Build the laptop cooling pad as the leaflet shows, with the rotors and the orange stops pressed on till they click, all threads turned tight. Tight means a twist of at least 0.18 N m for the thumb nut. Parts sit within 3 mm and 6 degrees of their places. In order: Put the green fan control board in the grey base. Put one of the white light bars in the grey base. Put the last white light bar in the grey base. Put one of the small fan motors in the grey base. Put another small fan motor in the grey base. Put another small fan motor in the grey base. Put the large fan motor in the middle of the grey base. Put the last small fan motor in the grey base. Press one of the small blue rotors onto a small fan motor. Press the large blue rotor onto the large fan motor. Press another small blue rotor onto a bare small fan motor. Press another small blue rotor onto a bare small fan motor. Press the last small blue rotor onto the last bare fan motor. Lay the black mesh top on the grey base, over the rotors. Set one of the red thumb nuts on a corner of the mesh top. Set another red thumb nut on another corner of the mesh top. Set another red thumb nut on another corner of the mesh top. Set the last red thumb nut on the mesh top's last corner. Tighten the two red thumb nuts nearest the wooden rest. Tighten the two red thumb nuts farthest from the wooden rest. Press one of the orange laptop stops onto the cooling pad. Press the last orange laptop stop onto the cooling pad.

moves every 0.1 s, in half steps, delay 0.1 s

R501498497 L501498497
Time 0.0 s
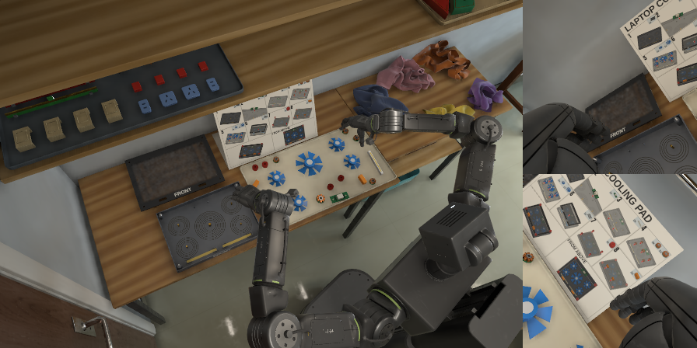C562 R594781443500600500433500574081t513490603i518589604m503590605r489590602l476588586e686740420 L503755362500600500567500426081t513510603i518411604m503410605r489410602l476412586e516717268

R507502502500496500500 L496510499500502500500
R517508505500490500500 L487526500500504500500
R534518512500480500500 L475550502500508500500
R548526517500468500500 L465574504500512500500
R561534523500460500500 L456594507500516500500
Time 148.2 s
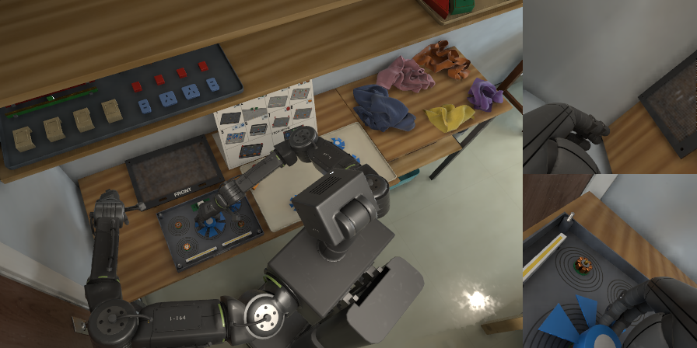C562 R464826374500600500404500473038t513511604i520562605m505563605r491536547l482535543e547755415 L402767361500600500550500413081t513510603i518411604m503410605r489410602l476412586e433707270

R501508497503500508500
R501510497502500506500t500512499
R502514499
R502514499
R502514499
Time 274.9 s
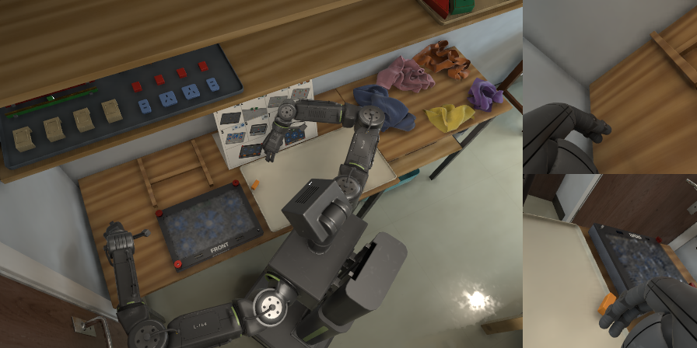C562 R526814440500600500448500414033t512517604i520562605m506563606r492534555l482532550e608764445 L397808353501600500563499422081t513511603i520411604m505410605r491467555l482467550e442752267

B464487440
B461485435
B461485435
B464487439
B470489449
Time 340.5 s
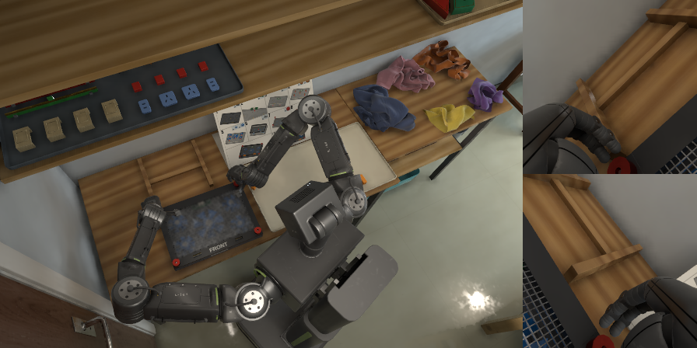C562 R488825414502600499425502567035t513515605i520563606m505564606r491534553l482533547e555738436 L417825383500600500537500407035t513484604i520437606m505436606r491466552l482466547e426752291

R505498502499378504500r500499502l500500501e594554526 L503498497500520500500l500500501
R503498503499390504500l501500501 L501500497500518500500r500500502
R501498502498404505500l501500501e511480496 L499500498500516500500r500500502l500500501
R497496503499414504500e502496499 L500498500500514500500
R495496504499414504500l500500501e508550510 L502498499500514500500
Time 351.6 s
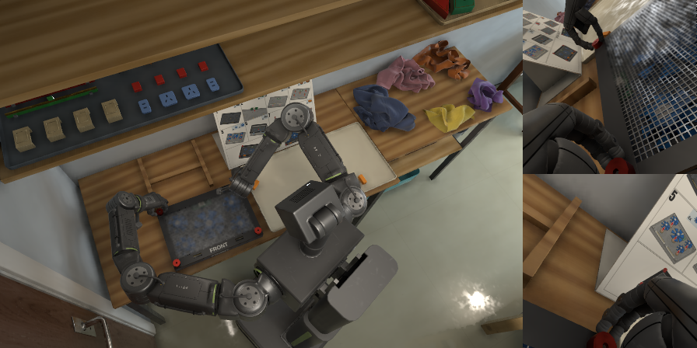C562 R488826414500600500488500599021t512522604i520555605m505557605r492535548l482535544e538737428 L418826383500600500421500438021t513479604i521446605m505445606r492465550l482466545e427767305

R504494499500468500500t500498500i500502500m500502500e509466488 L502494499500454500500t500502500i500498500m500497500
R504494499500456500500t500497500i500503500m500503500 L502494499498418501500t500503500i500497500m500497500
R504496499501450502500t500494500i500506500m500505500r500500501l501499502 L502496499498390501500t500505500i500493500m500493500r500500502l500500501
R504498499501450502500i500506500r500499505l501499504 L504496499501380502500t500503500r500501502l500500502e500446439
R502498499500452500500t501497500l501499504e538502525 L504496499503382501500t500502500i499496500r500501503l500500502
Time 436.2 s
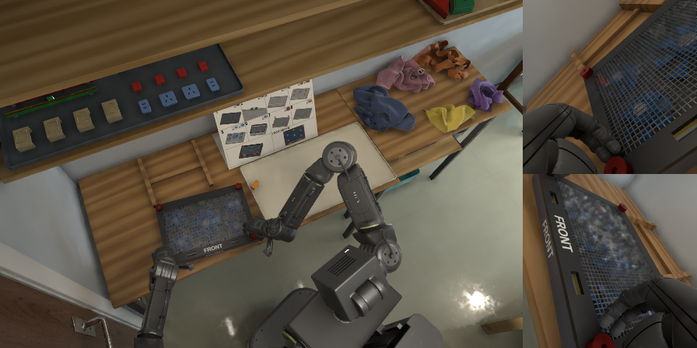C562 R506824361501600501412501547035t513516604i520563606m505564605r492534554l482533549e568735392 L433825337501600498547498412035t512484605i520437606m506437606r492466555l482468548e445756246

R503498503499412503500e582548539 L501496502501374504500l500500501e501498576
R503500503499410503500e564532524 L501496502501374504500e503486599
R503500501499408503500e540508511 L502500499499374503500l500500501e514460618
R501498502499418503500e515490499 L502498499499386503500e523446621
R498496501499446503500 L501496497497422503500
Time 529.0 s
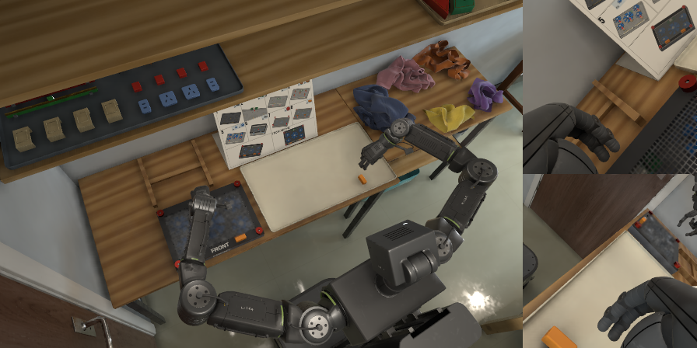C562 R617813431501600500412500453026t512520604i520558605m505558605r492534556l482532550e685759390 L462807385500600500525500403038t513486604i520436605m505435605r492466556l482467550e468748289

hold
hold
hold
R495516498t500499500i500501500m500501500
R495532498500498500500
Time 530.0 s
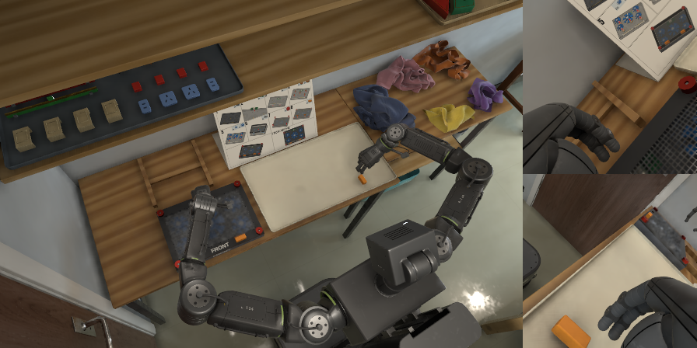C562 R616822431500600499412500452027t512519604i520559605m505559605r492534556l482532550e683761391 L463807386500600500525500403038t513486604i520436605m505435605r492466556l482467550e468748289

hold
hold
R500504487
R500512475502504499500
R498524463503506501500
R497534461
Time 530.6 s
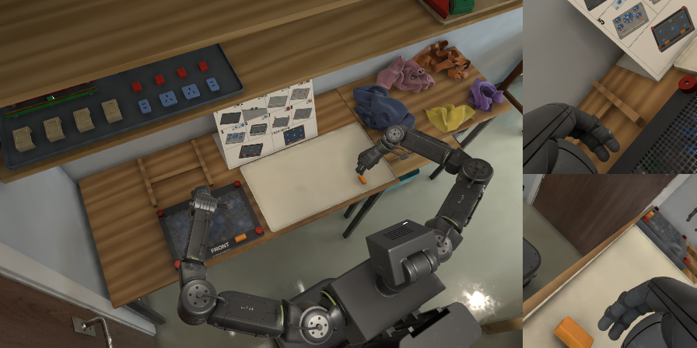C562 R616823429500600500412500452027t512519604i520559605m505559605r492534556l482532550e684761391 L463807386500600500525500403038t513486604i520436605m505435605r492466556l482467550e468748289

R498540471501504502500
R499538485
R502526493
R501512497
hold
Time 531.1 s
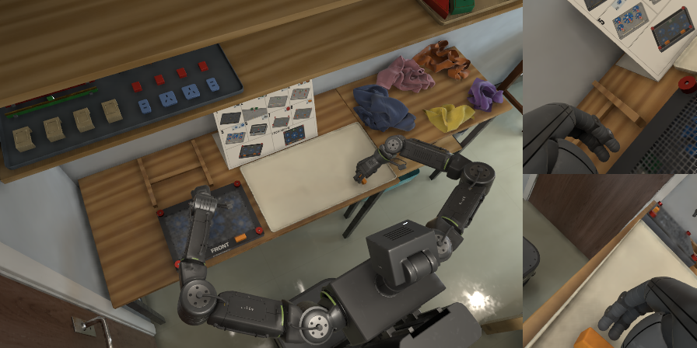C562 R616831425500600500411500455027t512519604i520559605m505559605r492534556l482532550e686763389 L463807386500600500525500403038t513486604i520436605m505435605r492466556l482467550e468748289

hold
hold
Rt500505500i500495500m500495500
hold
Ri500495500m500495500
Rt500504500i500494500m500495500
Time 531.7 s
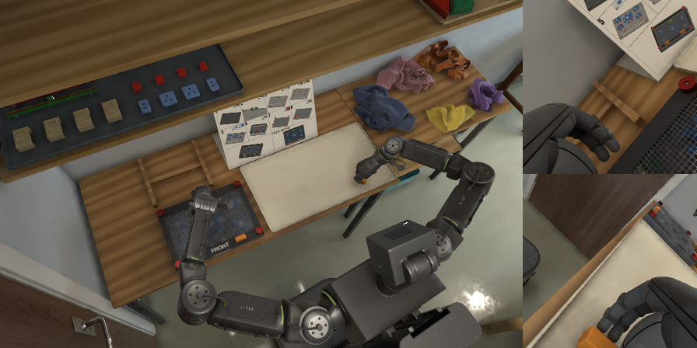C562 R616831424500600500411500455021t512523604i520556605m505556605r492534556l482532550e686763389 L463807386500600500525500403038t513486604i520436605m505435605r492466556l482467550e468748289

Ri500495500m500495500
Rt500503500i500494500m500495500
Rt500501500i500498500m500499500
Rt501509497i499496498m500497498r500500499l500501499
Rt502516495i499493497m500494497r500500497l500500498
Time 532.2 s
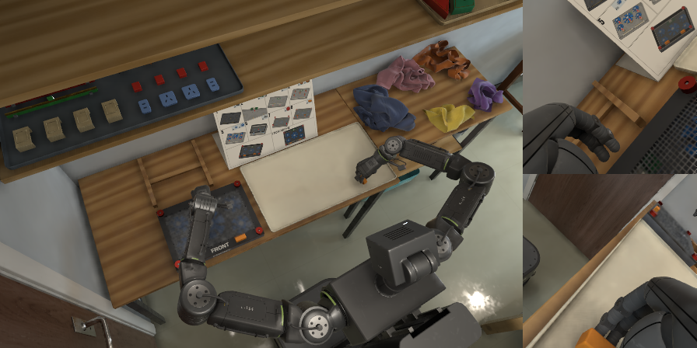C562 R616831424500600501411500455014t512524605i520550606m505551606r492534556l482532550e686763389 L463807386500600500525500403038t513486604i520436605m505435605r492466556l482467550e468748289

Rt502520493i498491496m499492496l501500498
R499488498r500500498l501500498
R499468498i498490496m499491496r500500498l501500498
R490444495500506500500r500500498l500500498
R473426490500516500500r500500498l500500498
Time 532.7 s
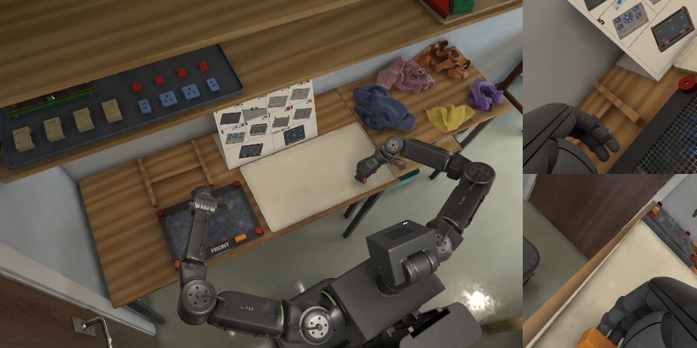C562 R616830425500600501411500455011t512527604i520550605m505550605r492534552l483533547e686763389 L463807386500600500525500403038t513486604i520436605m505435605r492466556l482467550e468748289

R451428487500528500500e499480498
R435446484500538500500r500500498l500501498e493478505
R426468481500544500500
R421482481500546500500
R419490482499546503500r500501498l500501499
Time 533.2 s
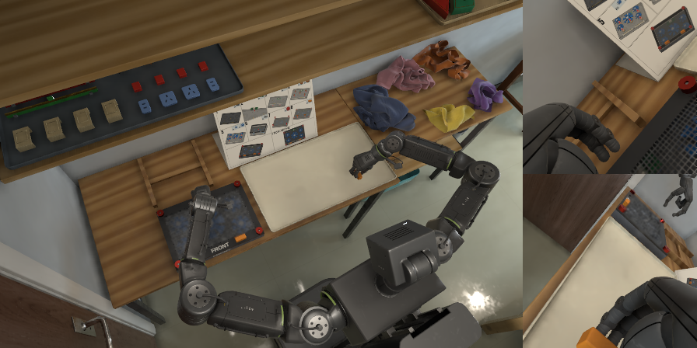C562 R606817423501600501403501474011t512527604i520550605m505550605r492534549l482533544e686759388 L463807386500600500525500403038t513486604i520436605m505435605r492466556l482467550e468748289

R419494482499546503500
R421496479501546502500
R421494479501548502500
R421494479501548502500r500501499l500501499
R419494482501546502500e434468536
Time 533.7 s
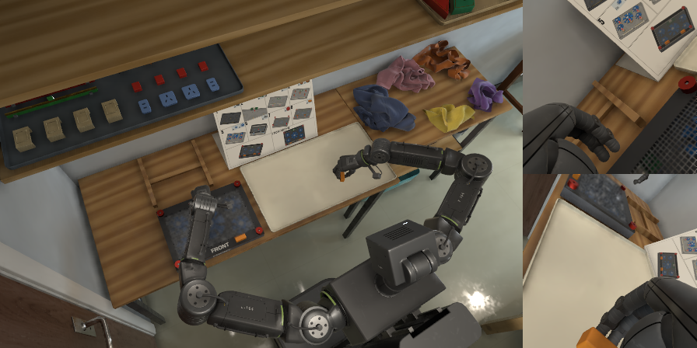C562 R589816419501600500400501508011t512527604i520550605m505550605r492534548l482534543e680756394 L463807386500600500525500403038t513486604i520436605m505435605r492466556l482467550e468748289

R419496482501546502500e426470536
R419496482501546502500
R421496479501548502500
R421496481503548501500
R421496481503548501500
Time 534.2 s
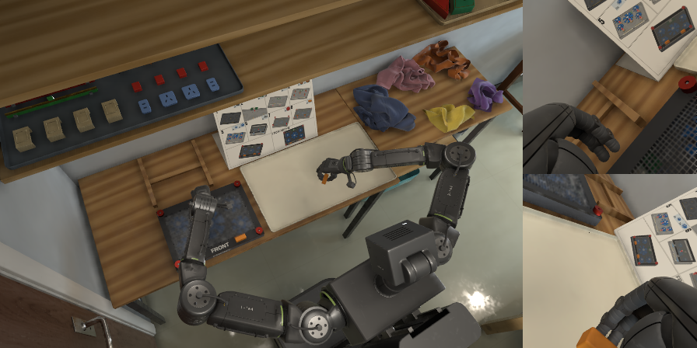C562 R572815416501600500409501541011t512527604i520550605m505550605r492535547l482535542e665750401 L463807386500600500525500403038t513486604i520436605m505435605r492466556l482467550e468748289

R419496482501546502500
R419496482501546502500
R419496482501546502500
R421494481501548502500e382494507
R421496481501548502500
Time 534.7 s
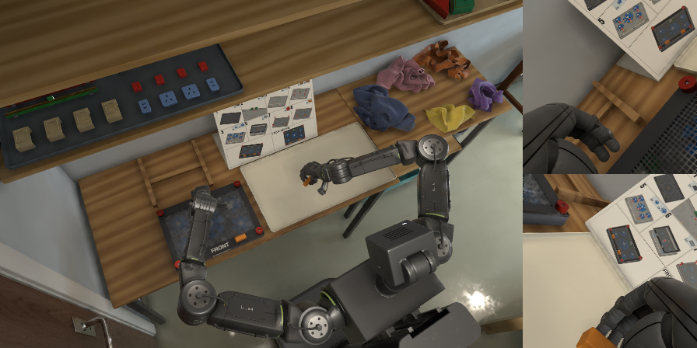C562 R554815412501600500428501570011t512527604i520550605m505550605r492535547l482535542e644750407 L463807386500600500525500403038t513486604i520436605m505435605r492466556l482467550e468748289

R423494480503548501500e380484491
R423496480502546499500e374474478
R421494481502546499500e371460465
R421496481500546500500e371456452
R422494483501546502500e377466445
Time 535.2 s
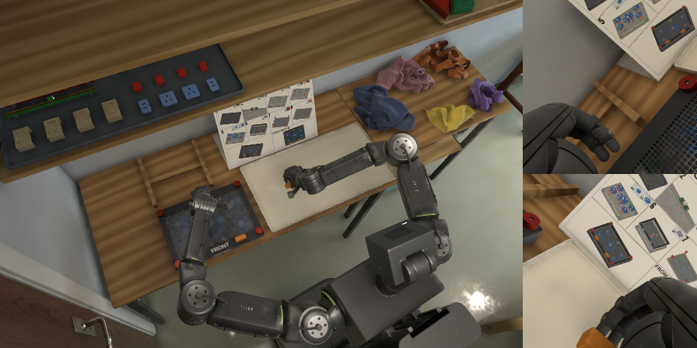C562 R537814409501600500457501590011t512527604i520550605m505550605r492535547l482535542e618745405 L463807386500600500525500403038t513486604i520436605m505435605r492466556l482467550e468748289

R426494483501546502500e384478441
R433494485503540501500e399488442
R447494487503532501500e422500453
R464496489503522501500e448506467
R483498493
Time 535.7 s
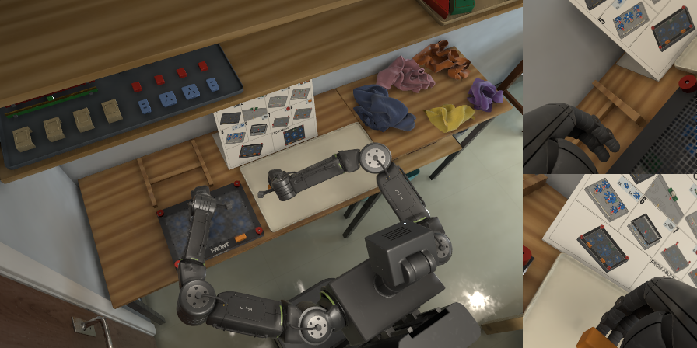C562 R522814406501600500487500599011t512526604i520550605m505550605r492535547l482535542e595740393 L463807385500600500525500403038t513486604i520436605m505435605r492466556l482467550e468748289

hold
hold
hold
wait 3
R505498502
hold
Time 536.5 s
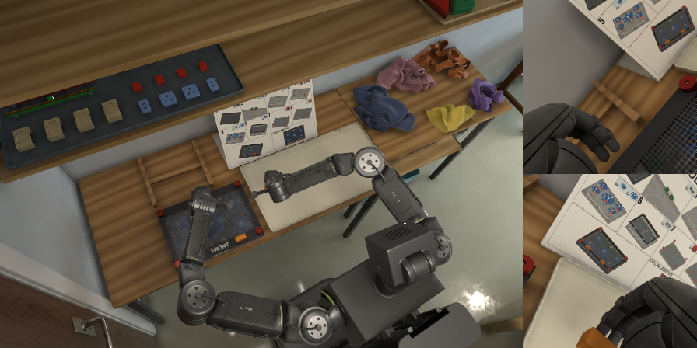C562 R519813405500600500492500600011t512526604i520550605m505550605r492535547l482535542e591741391 L463807385500600500525500403038t513486604i520436605m505435605r492466556l482467550e468748289

hold
hold
hold
B500503504
B498512516
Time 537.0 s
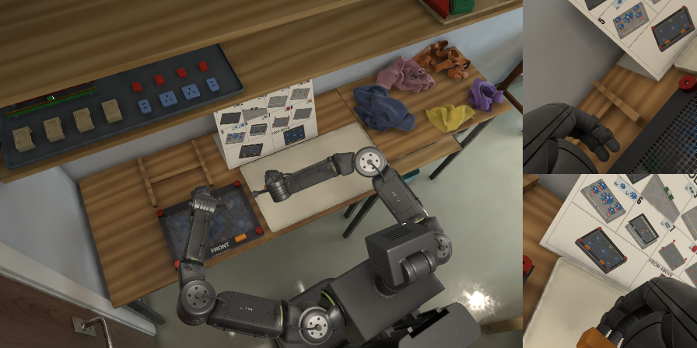C562 R519813405500600500492500600011t512526604i520550605m505550605r492535547l482535542e592741391 L463807385500600500525500403038t513486604i520436605m505435605r492466556l482467550e468748289

B496525533
B494537549
B492546560
B491551566
B491551567
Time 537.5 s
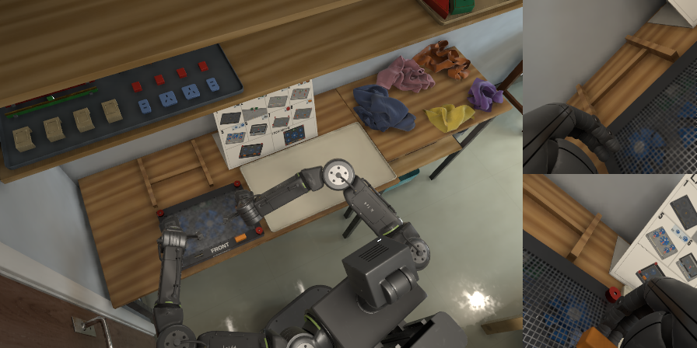C562 R488814380500600500476500597011t512526604i520550605m505550605r492535547l482535542e567741380 L436807351500600500540500408038t513486604i520436605m505435605r492466556l482467550e458748262

B491547563
B493540553
B495529539
R506498506498500501500 B497516522
hold
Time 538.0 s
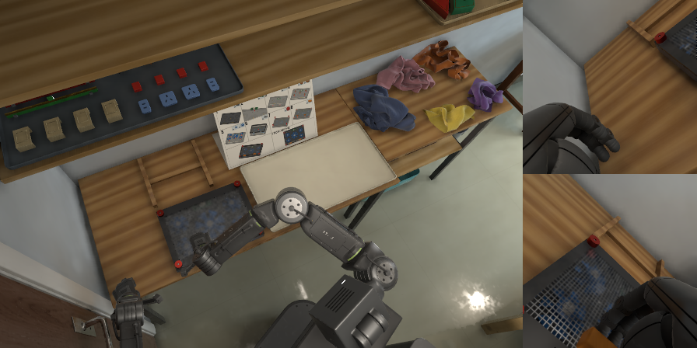C562 R457813342501600501458499591011t512526604i520550605m505550605r492535547l482535542e532741356 L411807304500600500557500418038t513486604i520436605m505435605r492466556l482467550e450748218

hold
hold
hold
hold
hold
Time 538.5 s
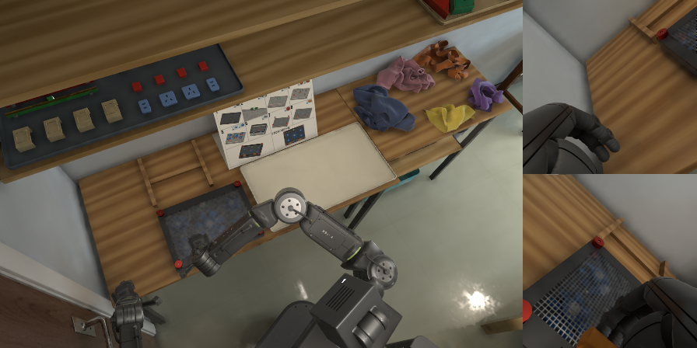C562 R457813342500600500458500591011t512526604i520550605m505550605r492535547l482535542e530741354 L411807304500600500557500418038t513486604i520436605m505435605r492466556l482467550e450748215

hold
hold
R503514501
R500530500500502500500
R501542502
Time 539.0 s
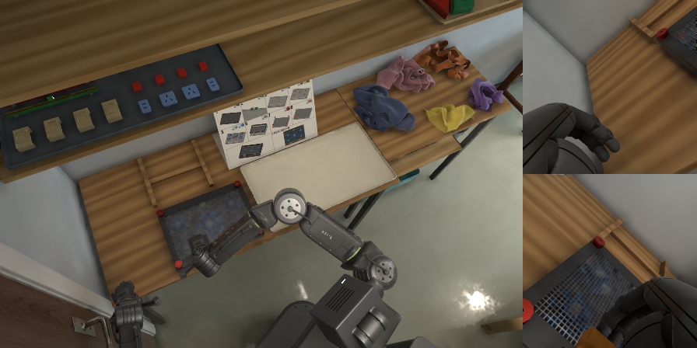C562 R457814342500600500458500591011t512526604i520550605m505550605r492535547l482535542e530741354 L411807304500600500557500418038t513486604i520436605m505435605r492466556l482467550e450748215

R501542502e490538501
R503530501501500502500
hold
hold
hold
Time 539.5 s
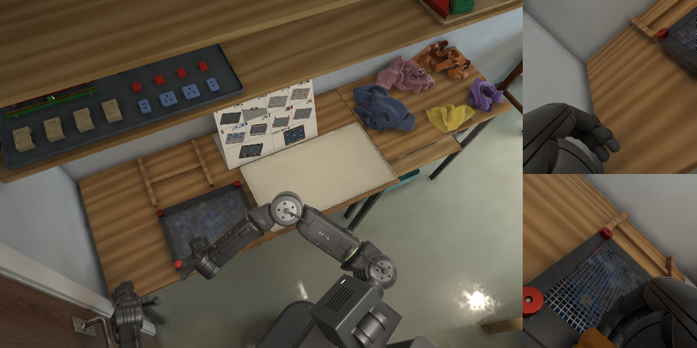C562 R457821342500600500458500591011t512526604i520550605m505550605r492535547l482535542e529747355 L411807304500600500557500418038t513486604i520436605m505435605r492466556l482467550e450748215

hold
R499506503487500498500
R498512505476500498500
R497514510467500497500
R500510511467500497500
R501506510476500498500
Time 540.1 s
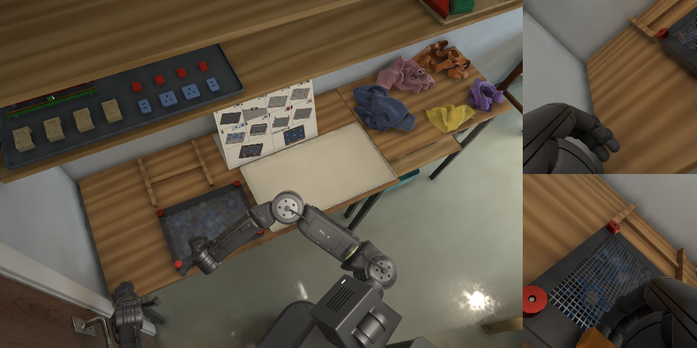C562 R456823342501599489458510590011t512526604i520550605m505550605r492535547l482535542e530749358 L411807304500600500557500418038t513486604i520436605m505435605r492466556l482467550e450748215

R503502508
R505500507
R504500505500500500500
R505500502513500500500t501519493i499491498r499501500
R503500497525498500500
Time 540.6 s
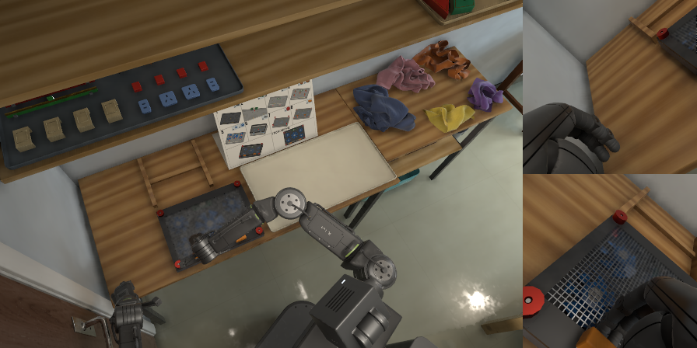C562 R456824344502598479459520589011t513526604i520550605m505550605r492535547l482535542e532751361 L411807303500600500557500418038t513486604i520436605m505435605r492466556l482467550e450748215

R504500492532498500500
R503502490530498500500
R504504492522502503500i498490496e484508478
R504504492515504507500
hold
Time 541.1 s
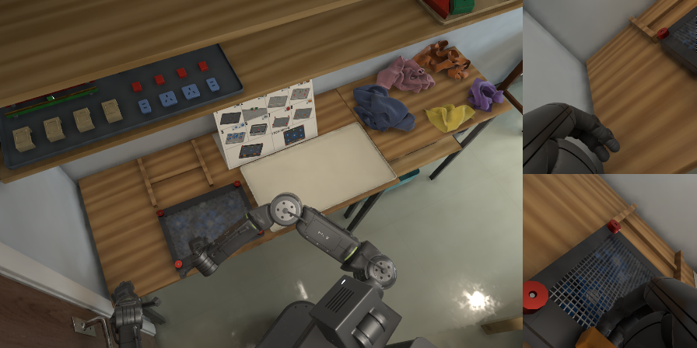C562 R457824343503600497458504591011t513526604i521550606m505550605r491536547l482535542e528750356 L411807303500600500557500418038t513486604i520436605m505435605r492466556l482467550e450748215

hold
hold
hold
R502506499
R502510499
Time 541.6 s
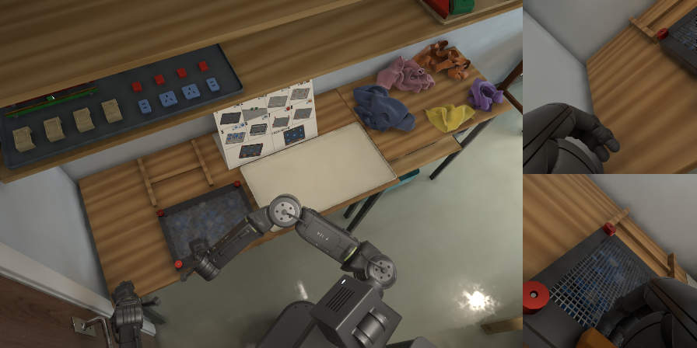C562 R457825342500600501459499591011t512526604i521549606m505550605r491536547l482535542e528751355 L411807304500600500557500418038t513486604i520436605m505435605r492466556l482467550e450748215

R503516501
R503520501
R502522499e499528504
R502526499e499530504
Re496528501
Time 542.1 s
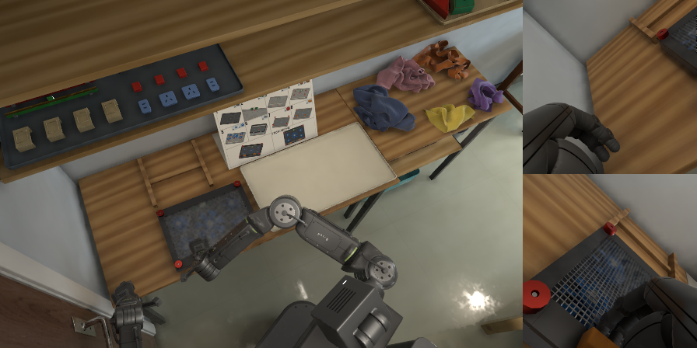C562 R456826342499600501459499591010t512526604i520549605m505550604r491536547l482535542e528752355 L412807303500600500557500418038t513486604i520436605m505435605r492466556l482467550e450748215

hold
hold
hold
R504512501
R504504501e499492496
R504498501
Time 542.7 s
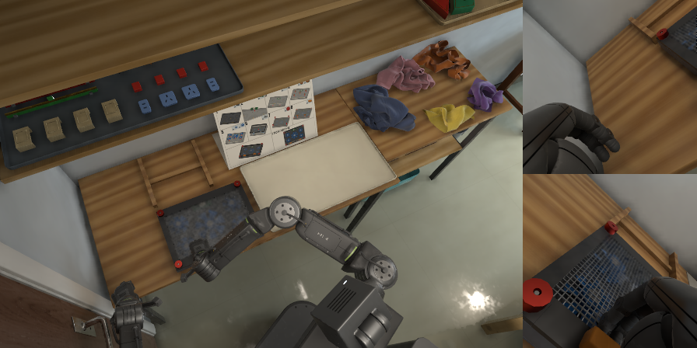C562 R456826342499600501459499591010t511526604i520549605m505550604r491536547l482535542e528754356 L412807303500600500557500418038t513486604i520436605m505435605r492466556l482467550e450748216

R504494501
R504494501
hold
hold
Rt502514495i498493497m500494497
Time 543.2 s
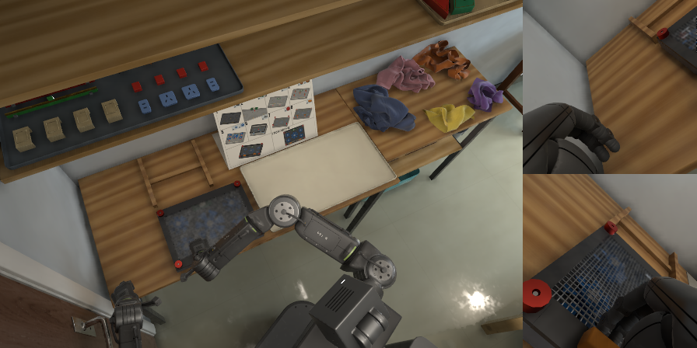C562 R457826342500600501459499591011t512526604i520549605m505550605r491536547l482535542e528752356 L411807304500600500557500418038t513486604i520436605m505435605r492466556l482467550e450748215

R503494501t501505499i499498499m500498499
Rt500499500i500501500m500501500
Rt500499500m500501500
Rt500499500i500502500m500502500
Rt500498500i500502500m500502500
Rt500495500i500507500m500506500r500499501l500499501
Rt500490500i500512500m500511500l501498502
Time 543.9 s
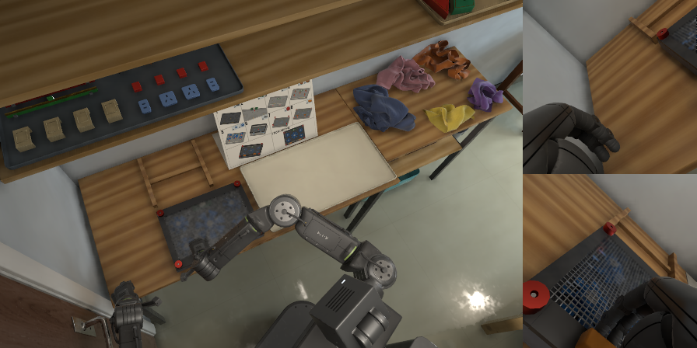C562 R457825342500600501459499591016t512523604i520552605m505552605r491536547l482535542e528752356 L411807304500600500557500418038t513486604i520436605m505435605r492466556l482467550e450748215

Rt501486500i500516500m500515500r500498505l500499503
Rt501483500i500518500m500517500r500499504l501499505
Rt501489500m500513500
Rt500494500r500500502l500500503
hold
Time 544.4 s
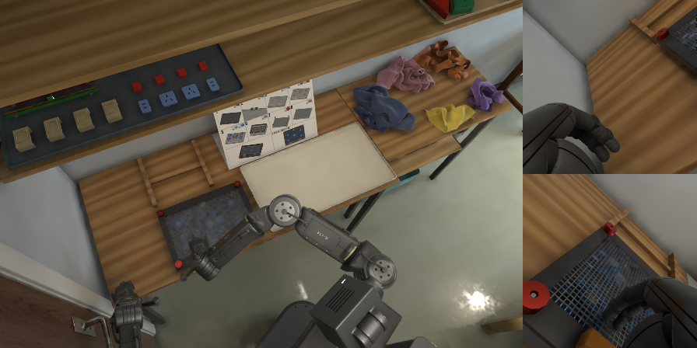C562 R456825342500600501459499591056t513505605i520574606m505573605r491534552l482533547e528752356 L411807304500600500557500418038t513486604i520436605m505435605r492466556l482467550e450748215

Rr500500502l500500501
R504496499
R504482499r500500502
R504460499l500500501e502470495
R506430500e508432487
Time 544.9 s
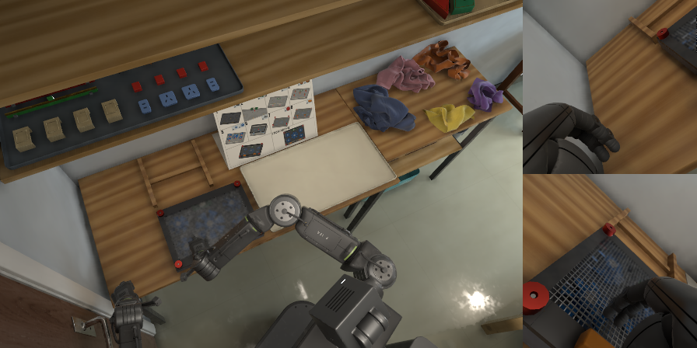C562 R457824342500600501459499591060t512503605i520575606m505576605r491534554l482533549e528752356 L411807304500600500557500418038t513486604i520436605m505435605r492466556l482467550e450748215

R513406502500498500500r500500501e517404483
R533394503500494500500e535388490
R555392506500492500500e553392507
R577400507499490498500l501499500e571406526
R588408509499488498500e582418535
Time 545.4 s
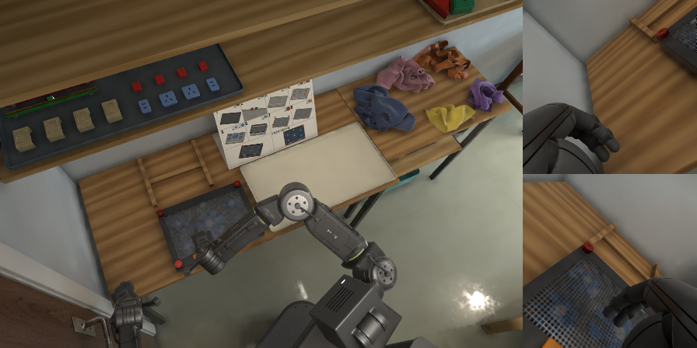C562 R462804343499600501456499590060t512503605i520576606m505576605r491534555l482533550e534732354 L411807303500600500557500418038t513486604i520436605m505435605r492466556l482467550e450748215

R594412509499486498500e591416525
R596414509499484498500e600416518
R596418507499484498500e604416506
R591422506497486499500e603430509
R579436506497488499500e588452509
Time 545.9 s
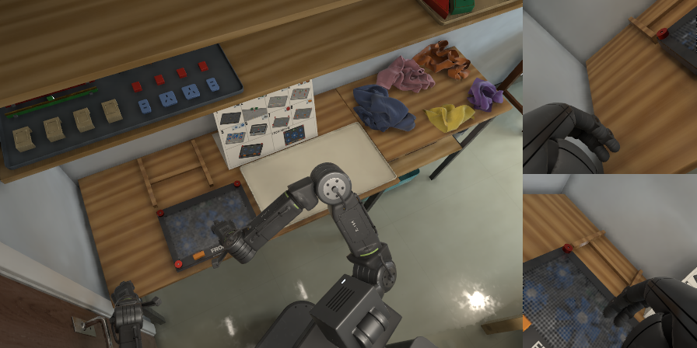C562 R481786344499600501447499585060t512503605i520576606m505576605r491534556l482532550e554714359 L411807304500600500557500418038t513486604i520436605m505435605r492466556l482467550e450748215

R561450504
R537470504499494498500
hold
hold
hold
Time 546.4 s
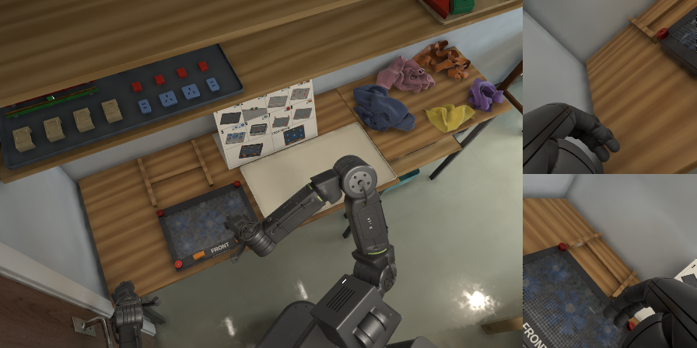C562 R491778345499600500443500582060t512503605i520576606m505576605r491534556l482532550e567707361 L411807304500600500557500418038t513486604i520436605m505435605r492466556l482467550e450748215

hold
hold
hold
hold
hold
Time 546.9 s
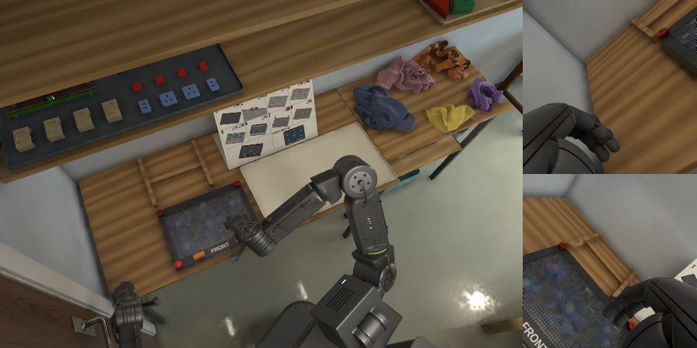C562 R491778345500600500443500582060t512503605i520576606m505576605r491534556l482532550e568707361 L411807304500600500557500418038t513486604i520436605m505435605r492466556l482467550e450748215

hold
hold
hold
hold
hold
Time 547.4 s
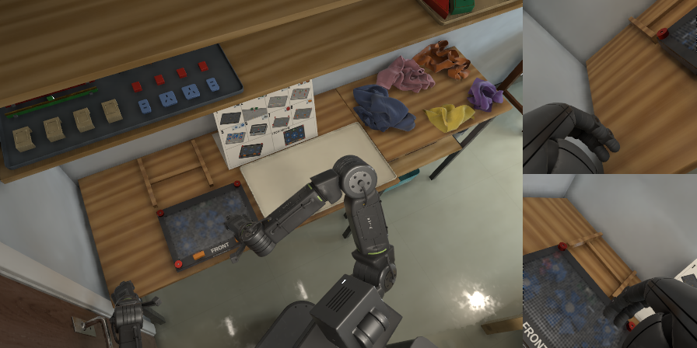C562 R491778345500600500443500582060t512503605i520576606m505576605r491534556l482532550e568707361 L411807304500600500557500418038t513486604i520436605m505435605r492466556l482467550e450748215

done
